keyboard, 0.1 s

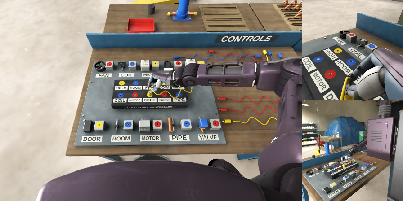R -6 512 326, -51 81 -29, -50 0 87, 0, tips 13 30 104, 14 45 105, 5 36 59, -9 34 53, -18 33 48. Base. Head 0 62. Camera 606, 0 88 47, 100 0 0

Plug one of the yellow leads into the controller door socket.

> a1 thumb 0 2 0
